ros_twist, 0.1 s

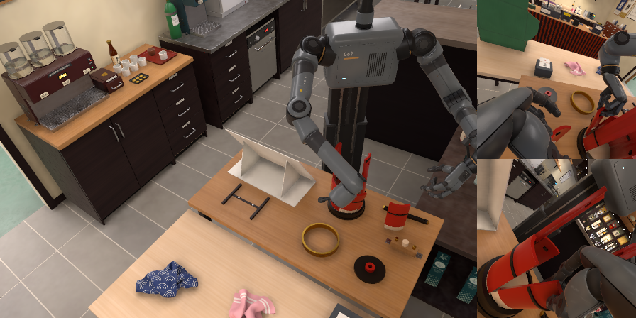R 497 -79 184, -16 34 -93, -94 22 25, 4, tips 16 35 123, 24 56 124, 6 55 125, -14 43 57. L 530 184 290, -53 -60 -60, -85 43 31, 39, tips 17 -6 124, 27 -87 125, 6 -36 100, -16 -88 121. Base. Camera 1499 -365 1361, -73 -11 -68, -4 99 -12

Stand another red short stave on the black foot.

right_twist: {linear: {x: -0.001, y: -0.002, z: -0.003}, angular: {x: 0.00, y: 0.00, z: 0.00}}
right_gripper: {position: 0.000}
right_thumb: {thumb_x: 0.000, thumb_y: 0.000, thumb_z: 0.000}
right_index: {index_x: 0.000, index_y: 0.000, index_z: 0.000}
right_middle: {middle_x: 0.000, middle_y: 0.000, middle_z: 0.000}
right_ring: {ring_x: 0.000, ring_y: 0.000, ring_z: 0.000}
left_twist: {linear: {x: 0.000, y: 0.000, z: 0.000}, angular: {x: 0.00, y: 0.00, z: 0.00}}
left_gripper: {position: 0.039}
left_thumb: {thumb_x: 0.000, thumb_y: 0.000, thumb_z: 0.000}
left_index: {index_x: 0.000, index_y: 0.000, index_z: 0.000}
left_middle: {middle_x: 0.000, middle_y: 0.000, middle_z: 0.000}
left_ring: {ring_x: 0.000, ring_y: 0.000, ring_z: 0.000}
cmd_vel: {linear: {x: 0.000, y: 0.000}, angular: {z: 0.00}}
